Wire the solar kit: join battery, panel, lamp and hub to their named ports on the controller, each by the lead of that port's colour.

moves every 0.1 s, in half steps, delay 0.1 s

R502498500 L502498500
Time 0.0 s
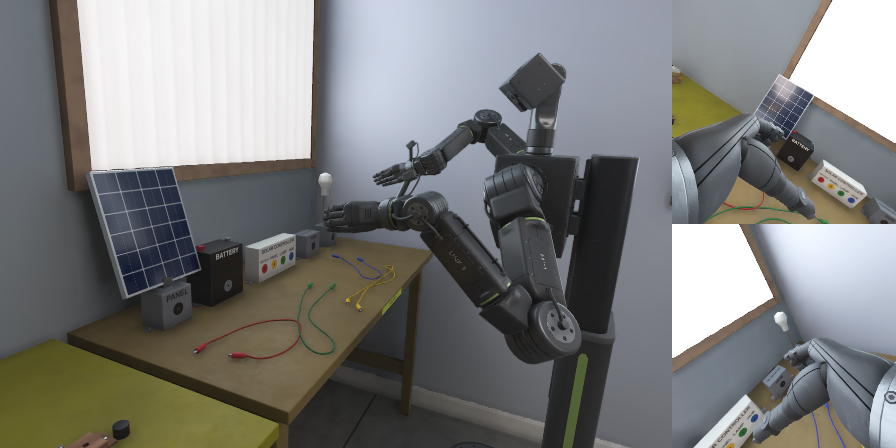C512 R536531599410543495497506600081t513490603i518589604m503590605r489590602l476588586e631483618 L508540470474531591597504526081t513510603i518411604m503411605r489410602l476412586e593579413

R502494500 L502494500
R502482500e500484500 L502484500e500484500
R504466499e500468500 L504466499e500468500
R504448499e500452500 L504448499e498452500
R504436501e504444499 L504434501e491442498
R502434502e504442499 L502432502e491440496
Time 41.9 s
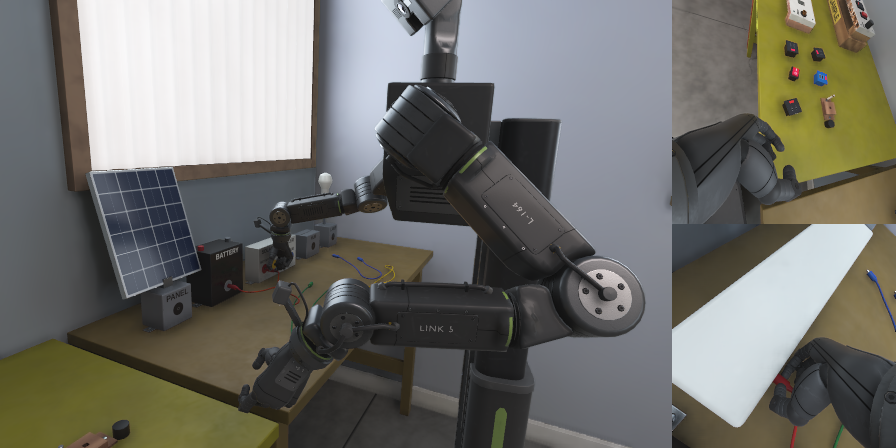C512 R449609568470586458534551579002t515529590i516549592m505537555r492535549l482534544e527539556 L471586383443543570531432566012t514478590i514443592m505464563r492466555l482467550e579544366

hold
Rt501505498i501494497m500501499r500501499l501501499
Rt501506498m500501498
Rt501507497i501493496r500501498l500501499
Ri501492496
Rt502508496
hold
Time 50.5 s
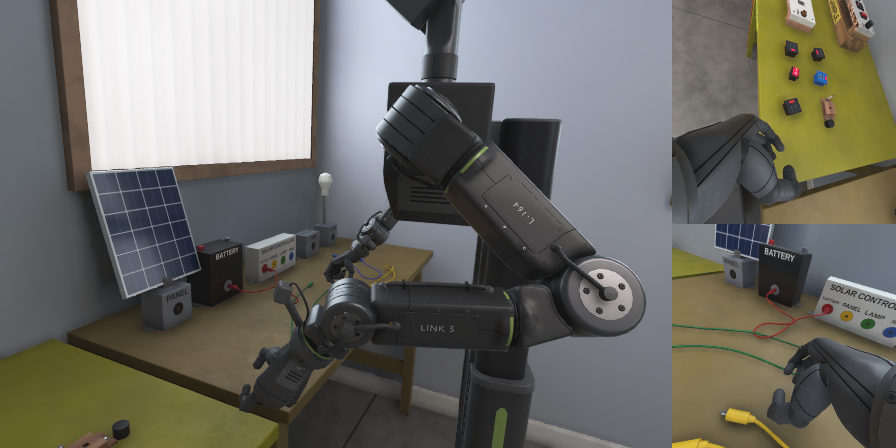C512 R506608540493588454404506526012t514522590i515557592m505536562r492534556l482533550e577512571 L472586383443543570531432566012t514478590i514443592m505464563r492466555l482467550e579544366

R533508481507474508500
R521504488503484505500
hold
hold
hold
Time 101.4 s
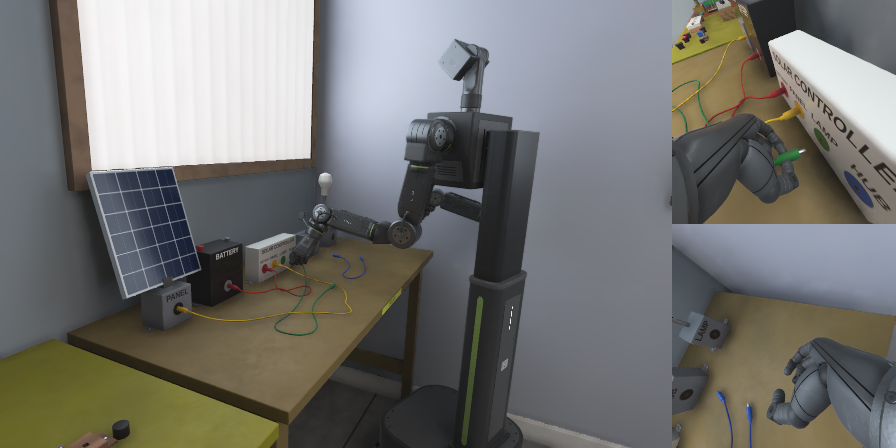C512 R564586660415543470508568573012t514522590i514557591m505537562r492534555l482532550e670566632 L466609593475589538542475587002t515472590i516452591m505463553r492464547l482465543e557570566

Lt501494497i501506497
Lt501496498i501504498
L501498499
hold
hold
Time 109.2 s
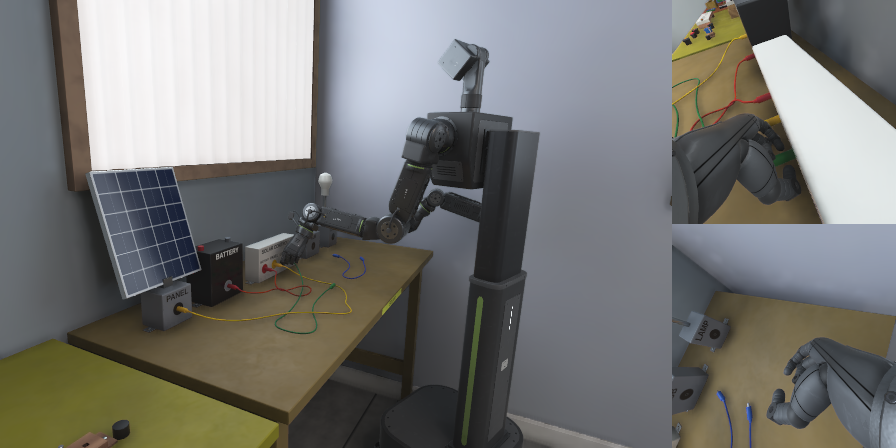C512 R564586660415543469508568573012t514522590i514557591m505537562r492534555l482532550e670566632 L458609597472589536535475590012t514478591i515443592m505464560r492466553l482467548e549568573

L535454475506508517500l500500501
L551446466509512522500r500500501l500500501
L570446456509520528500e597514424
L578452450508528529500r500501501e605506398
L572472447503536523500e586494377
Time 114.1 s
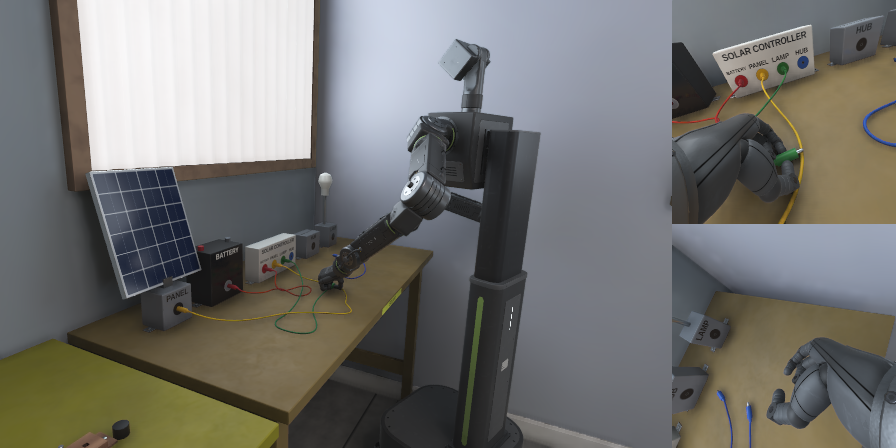C512 R565586660415543470508568573012t514522590i514557591m505537562r492534555l482532550e670566632 L500619561514589542595500467004t515473590i516450591m505464562r492466556l482468550e555531495

Lt501491496i502510495m500500498r500500498l500499499
Lt501484491i503516489m500500497l501500498
Lt502482489i504517488r500500497
Lt502481490i503517489m500500497l501500498
Lr500500498l500500498
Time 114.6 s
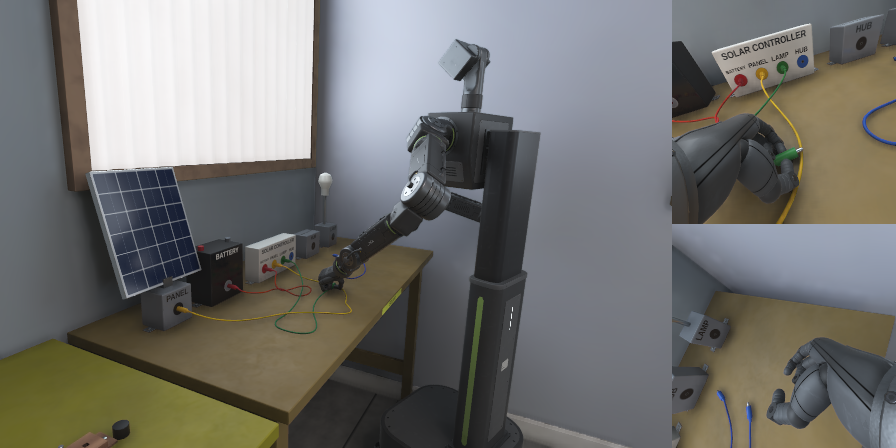C512 R565586660415543470508568573012t514522590i514557591m505537562r492534555l482532550e670566632 L500619561515589542595500467000t515471588i516453590m506464559r492467553l483467548e556531495

Lt502482491m500500497r500500498l500500498
Lt501483491i503515490r500500498l500500498
Lt501485492i503514491m500500497r500500498
Lt501486493i503513492r500500498l500499498
L500494500500496497500t501488494i502512493m500500498r500500498
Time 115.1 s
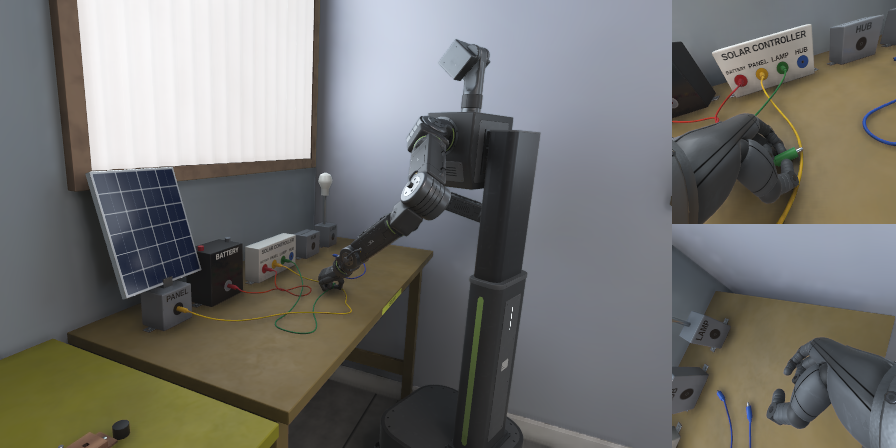C512 R565586660415543470508568573012t514522590i514557591m505537562r492534555l482532550e670566632 L500619561515590542595500467000t516471589i516453590m506464556r492467551l482467545e556531495

L500476500501490493500i502511494m500499498r500499498
L500454500505484489500t501488495l500499499
L502434504507478484500t500493497i501508496
L505434518508476480500t500495498i500506497m500499499r499499499l500499499e550506500
L505444541508474474500t501494498i501507497e543530516
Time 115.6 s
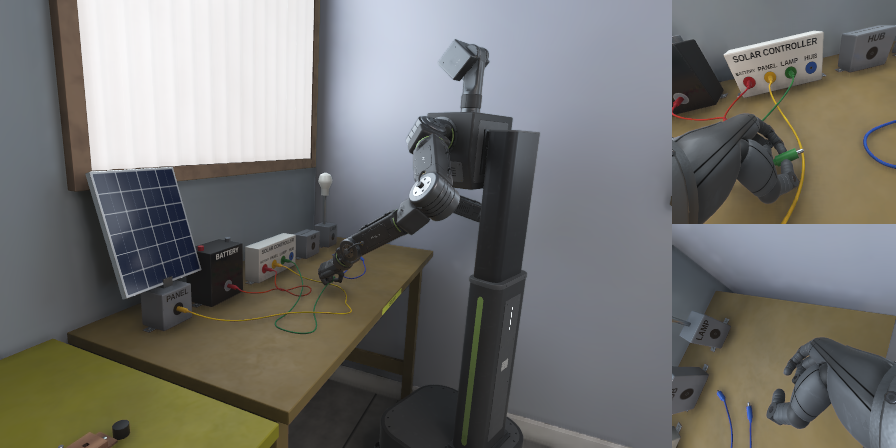C512 R564586660415543470508568573012t514522590i514557591m505537562r492534555l482532550e670566632 L500612561517587546597494476002t515472589i516453591m506463553r492466548l482466543e561531495

L508462568508474469500t501493497i501507496
L510478595509476462500t501492496i502508495r500499499
L512490610510476460500t501491496
L512496619512478459500t501490496i502510495r500499499
L513498620509478459500t501489496
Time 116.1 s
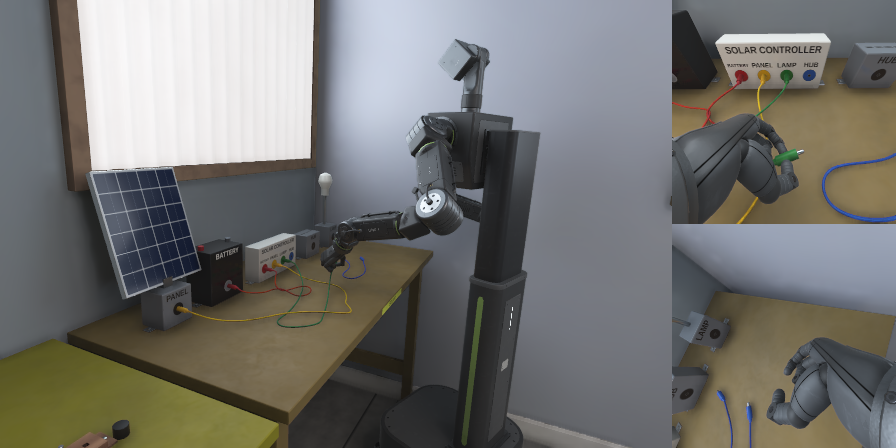C512 R564586660415543470508568573012t514522590i514557591m505537562r492534555l482532550e670566632 L502605577528579555595471493002t515472589i517453591m506462552r492465547l482465543e567542502

L515498621509478459500i501511494
L516498623509476459500
L518500627510474460500t502491496i501509494
L518500633509472462500t502492497i502508496
L518500635509470464500t502493497
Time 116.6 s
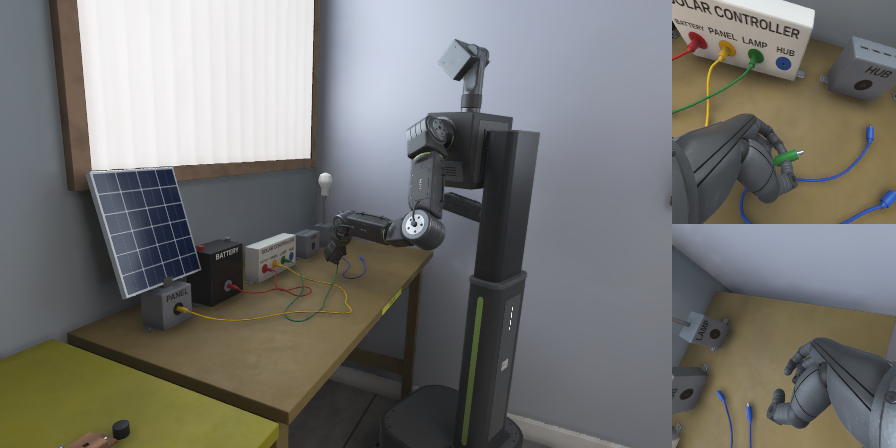C512 R564586660415543470508568573012t514522590i514557591m505537562r492534555l482532550e670566632 L506605603539564566583444506002t514472590i517453591m506462552r492464547l482465543e561558519

L519498637508470469500i499507496
L521496638506470473500t502494497e496544620
L522496639502468477500e482530609
L522496639501468482500t501494498i501506497e464518596
L522496639498466484500e450508588
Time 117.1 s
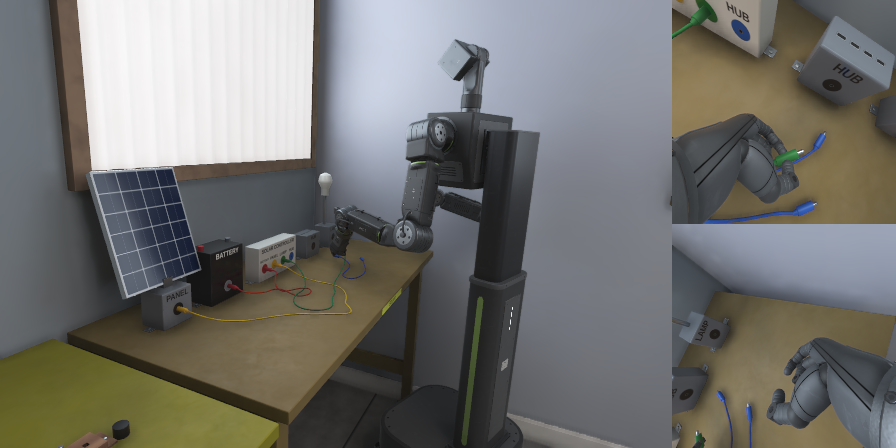C512 R564586660415543470508568573012t514522590i514557591m505537562r492534555l482532550e670566632 L510605633535553577566427520003t515472590i515453592m506462552r492464547l482465543e560568543

L522496637497464489500t501493497i501507496e446502589
L524496638496464493500e446496598
L524496638494464495500t501493497e449488609
L524494638493464496500e451480619
L522494637493462496500e457470630
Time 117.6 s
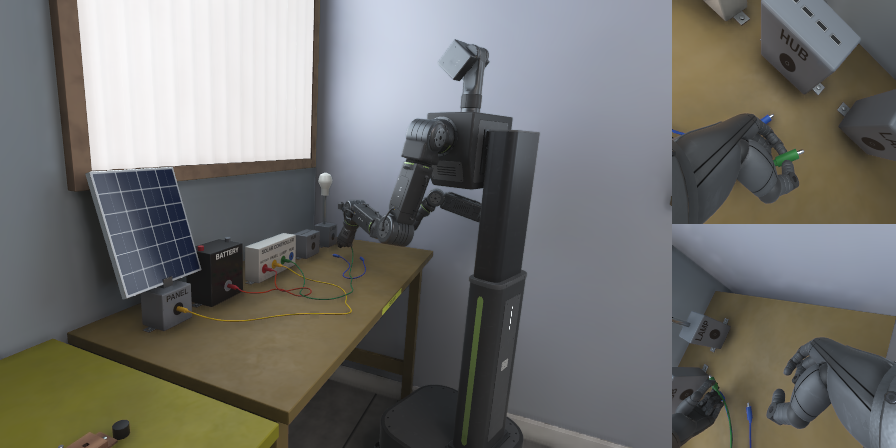C512 R564586660415543470508568573012t514522590i514557591m505537562r492534555l482532550e670566632 L513604662519553582553424537003t515472590i515453592m506462552r492464547l482465543e549569563

L516498628493462496500e477466632
L505504614496462493500e495464627
L491512588500466489500
L479518557502470486500
L473522532504476484500e486472547
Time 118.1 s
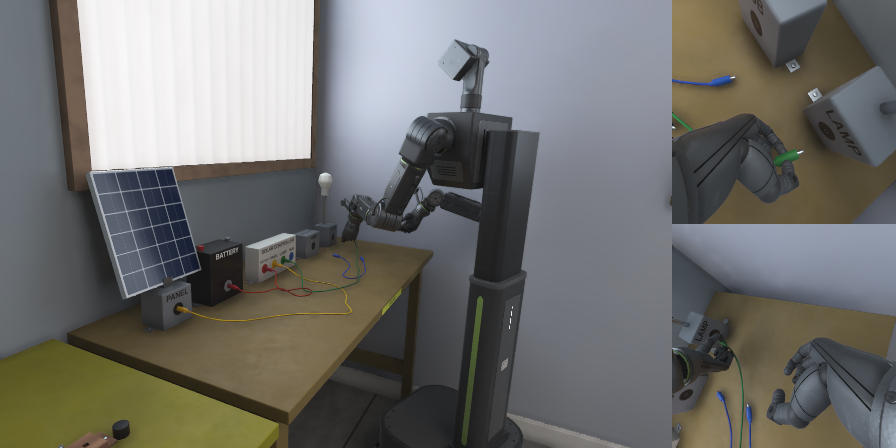C512 R564586660415543470508568573012t514522590i514557591m505537562r492534555l482532550e670566632 L514605687500556583538423552003t515472590i515453592m506462552r492464547l482465543e544562589

L471522516505478486500e478476529
L475516509505484489500
hold
L494502500
Lt500496499i501504498m500500501
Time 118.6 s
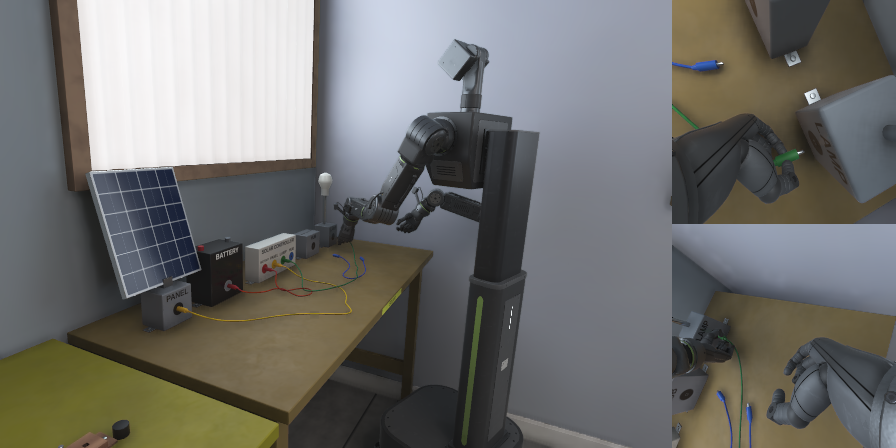C512 R564586660415543469508568573012t514522590i514557591m505537562r492534555l482532550e670566632 L509609691494554584525419553003t515472590i515453592m506462552r492464547l482465543e542558596

Lm500501502r500500501l500500501
Lr500500502
Lm500501502l500501502
Lm500500502
hold
hold
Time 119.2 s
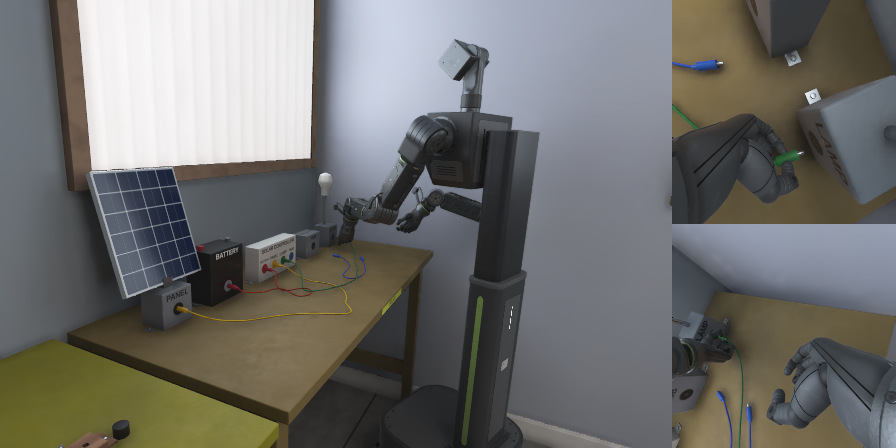C512 R564586660415543469508568573012t514522590i514557591m505537562r492534555l482532550e670566632 L509609691494554584525419553003t515473591i516452592m506463555r492464549l482466545e542558596

hold
L500498497
L498498496t500496499r500501501
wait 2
Lm500500501
Li500503498
Ll501500501
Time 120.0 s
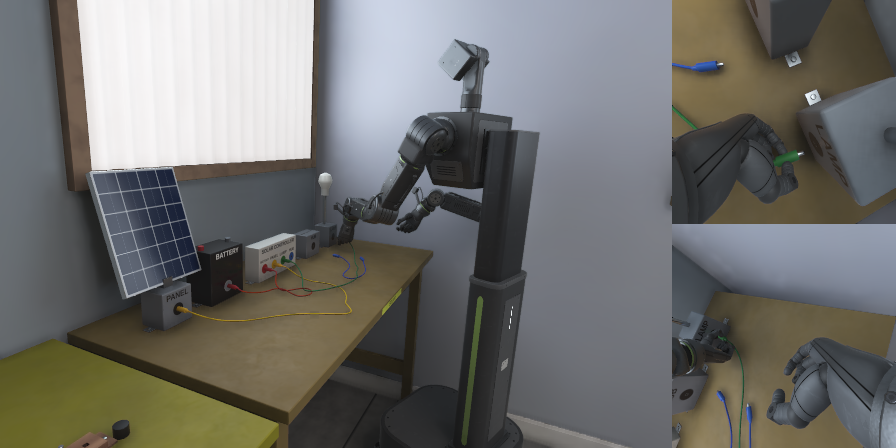C512 R564586660415543469508568573012t514522590i514557591m505537562r492534555l482532550e670566632 L509609690494554584525419553003t514473591i516452592m506463556r492465550l482466545e542558596

Lt501496498
L499498499499496499500
L493500502498490496500i501504498
L487500505497486494500t501496498i501505498e486484517
L486500506497486494500t501495498m500500499l500500499e482482519
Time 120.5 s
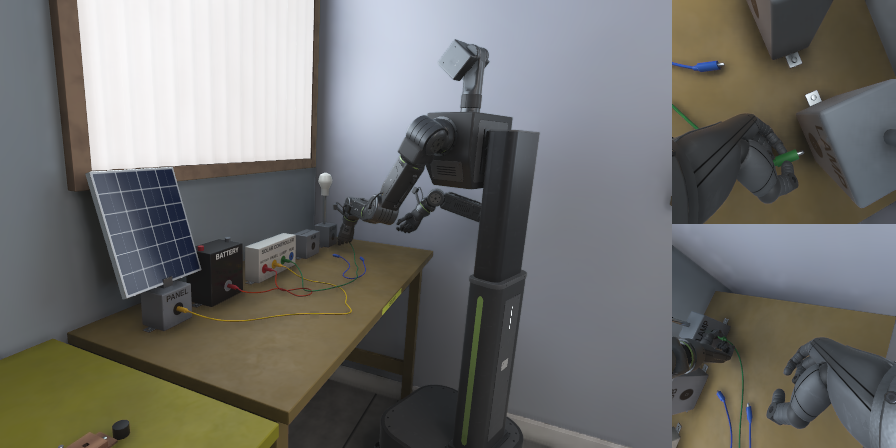C512 R564586660415543469508568573012t514522590i514557591m505537562r492534555l482532550e670566632 L508609690493554584523419554003t514473591i515452592m506463556r492465550l482466546e542558597

L487498505498488496500r500499499e482484516
L487498502m500500498l500499499
L489498503
L489498503
L492498503t501496498
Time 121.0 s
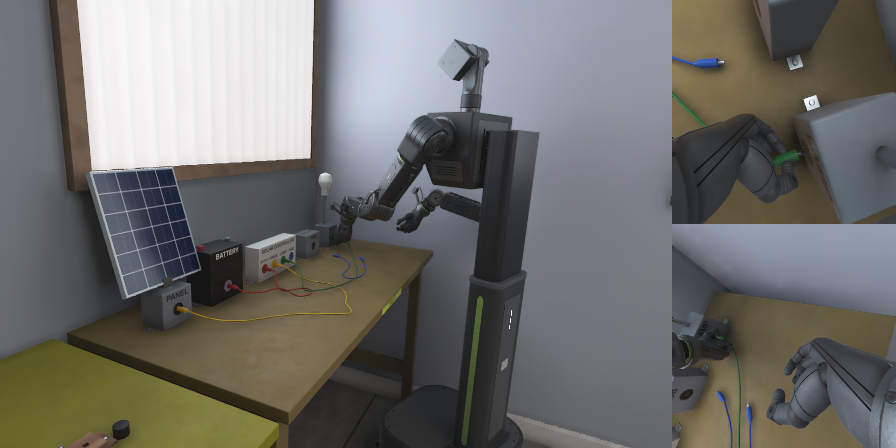C512 R564586660415543469508568573012t514522590i514557591m505537562r492534555l482532550e670566632 L505609692488555582516419557003t514473590i516452592m506463555r492464549l482465545e539555600

Lm500500501
hold
L497498500t501495498i501506497m499500500
Lt501493498i501507497m500500499r500500499l500500499
Lt501492497i501507496m500500498r500500498
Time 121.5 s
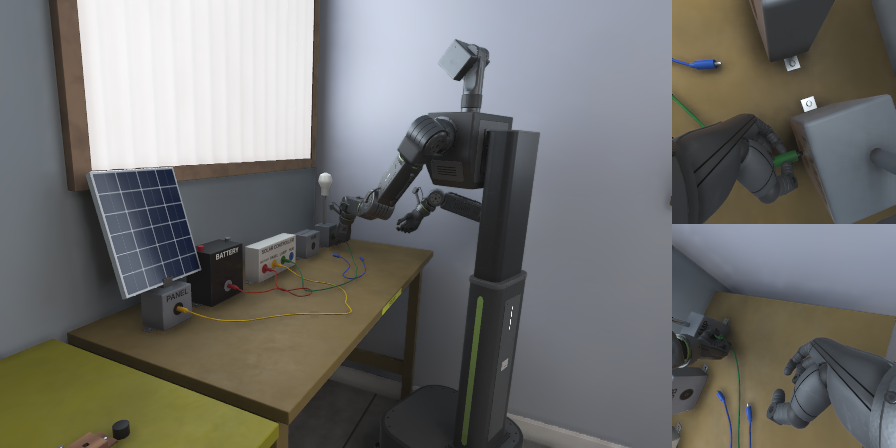C512 R565586660415543469508568573012t514522590i514557591m505537562r492534555l482532550e670566632 L504609692488555582516419557003t514473590i515452592m505463555r492464549l482465545e539554601

Li502508496
Lt503491496r500499499l500500499
Lt502492497
hold
hold
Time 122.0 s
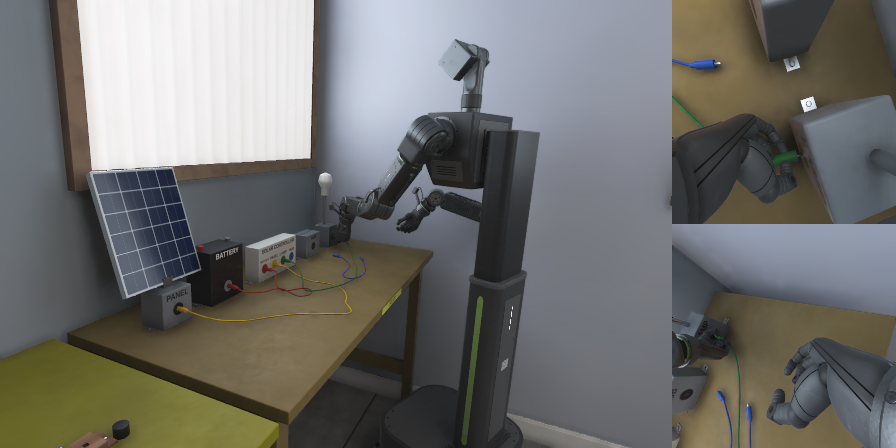C512 R565586660415543469508568573012t514522590i514557591m505537562r492534555l482532550e670566632 L504609692488555582516419557002t513472590i517452592m505463553r492464547l482465543e539554601

L500496500t503488494i501512493
Lt504481489i502518487r500501500
L499494501t504479487i503520485
L494494503t504481489i504518488
L492494506t504480488i504518487r500499499
